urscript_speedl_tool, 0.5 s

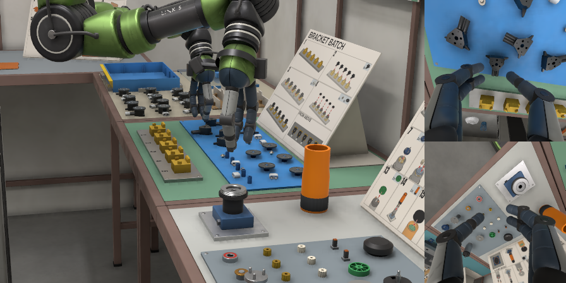R 45 318 1119, 0 100 0, 32 0 95, 38, tips 0 -28 145, 12 27 147, -12 27 147. L -19 450 1807, 0 100 0, 32 0 -95, 37, tips 0 28 145, 12 -28 147, -12 -25 146. Base. Camera 1311, 0 28 96, 100 -2 0

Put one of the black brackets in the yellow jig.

speedl(in_tool([0.000, 0.000, 0.000, 0.00, 0.00, 0.00]), a=5) # right
rq_move(177) # right
set_thumb([0.000, 0.000, 0.000]) # right
set_index([0.000, 0.000, 0.000]) # right
set_middle([0.000, 0.000, 0.000]) # right
speedl(in_tool([0.001, 0.001, 0.043, 0.00, 0.01, 0.00]), a=5) # left
rq_move(177) # left
set_thumb([0.000, 0.000, 0.000]) # left
set_index([0.000, 0.000, 0.000]) # left
set_middle([0.000, 0.000, 0.000]) # left
set_base([0.000, 0.000, 0.000])
